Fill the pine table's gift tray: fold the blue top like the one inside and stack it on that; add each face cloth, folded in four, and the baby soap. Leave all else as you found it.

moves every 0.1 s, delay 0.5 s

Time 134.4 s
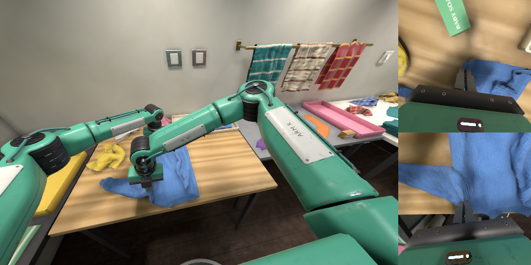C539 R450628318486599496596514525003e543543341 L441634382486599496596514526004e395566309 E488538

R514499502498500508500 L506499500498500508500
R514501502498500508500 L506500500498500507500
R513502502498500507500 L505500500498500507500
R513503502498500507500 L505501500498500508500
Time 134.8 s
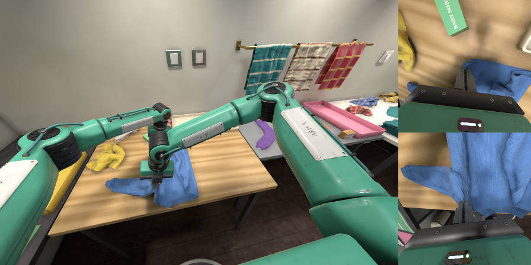C539 R456625319474596493593527524003e557545342 L442632383474596493593527525004e402564312 E488538

R512505502498500507500e526512497 L505501500498500508500
R512506502498500507500e524513496 L505501500498500507500
R510506501498500507500e523515496 L504501500498500507500e523503504
R508506501498500507500e522515495 L503502500498500507500e525503504
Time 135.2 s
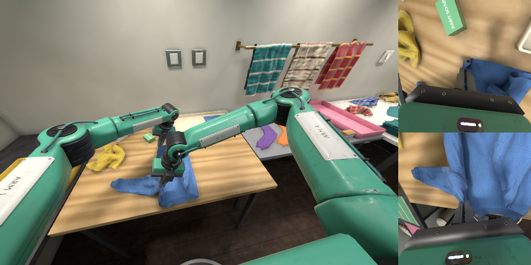C539 R463625321461592490589540523003e571549342 L445632383462592490589540524004e411564315 E488538

R507507501498500507500 L503502500499500507500
R506509500499500506500 L503504500499500506500
R505510500499500505500 L503504500499501505500
R504511500498500505500 L502504499499500505500
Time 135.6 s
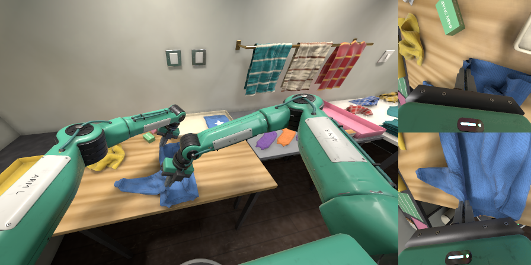C539 R467627322453587487585549522003e582553341 L447632384453587487584549523004e419564317 E488538

R503510500498500505500 L501504499499500505500
R503507500499500505500 L501503499499500505500
R501503499
hold
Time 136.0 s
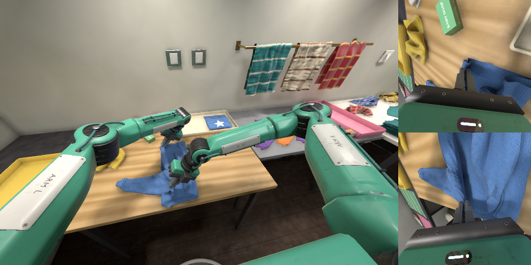C539 R471631323444581485579558521003e590560339 L449634385443581485578559521004e428566318 E488538

hold
hold
hold
hold
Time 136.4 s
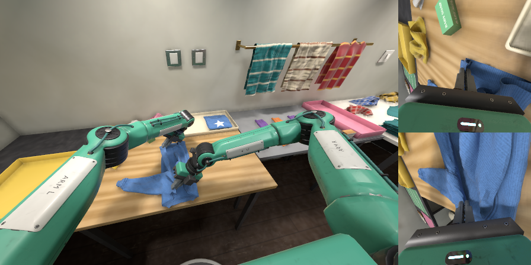C539 R473635323438577483574564519003e595566337 L450636385438577483574564520004e434568318 E488538

R499499499
R498500498 L498499498
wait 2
R499499499
hold
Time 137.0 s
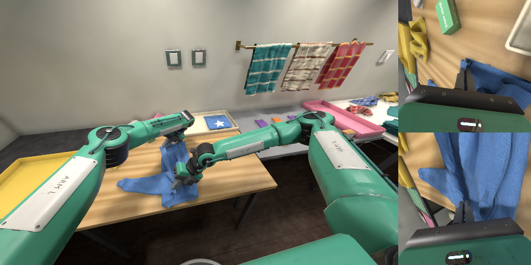C539 R472635323438577483574564520003e596566337 L450636385438577484574564520004e434568318 E488538

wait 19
L500498499500500500510
L501498499500500500512
L501497499
L502497499
L504497500500500499500
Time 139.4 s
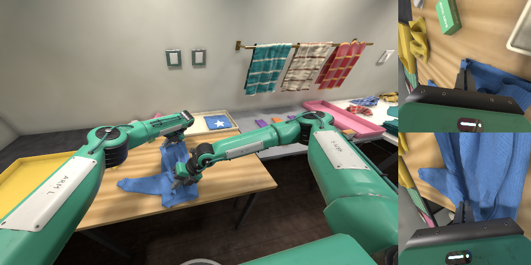C539 R472635323438577483574564520003e595566337 L449636385438577484574564520004e434568318 E488538

L506498500500500498500
L508498501501500498500
L510498502501500498503
L511498502501500498500
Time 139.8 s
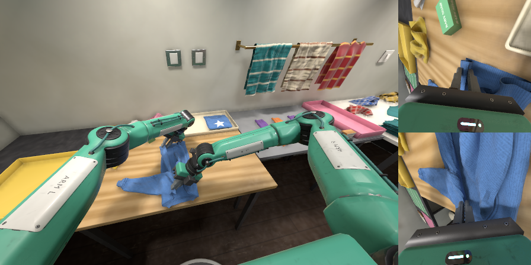C539 R472635323438577483574564520003e595566337 L450635385438577483574564520016e435568318 E488538

L511498501501500497500
L508497501
L505496501501500497505
L502492499502500494500
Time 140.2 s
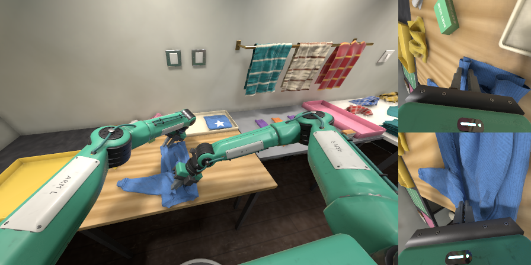C539 R472635323438577483574564520003e595566337 L453634386439578484575563520016e437568318 E488538

L499485498503500490503
L497479498503500488500e470483499
L497475497503500488503e469482497
L498477497503500488500e471487497
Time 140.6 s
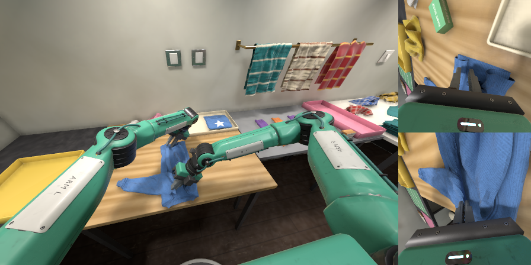C539 R472635323438577483574564520003e595566337 L457634387442580484577560521019e441569318 E488538

L496481496503500488500e472489496
L490487493502501490500e469493494
L482490490502502492503
L472493486502502493500
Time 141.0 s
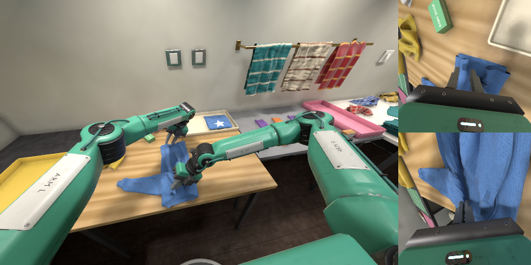C539 R472635323438577483574564520003e595566337 L458628387453587487584549523027e431563318 E488538

L462495482501502493500
L455495479501502493500
L452496476501502493500e446498473
L453496475501502493500e449498470
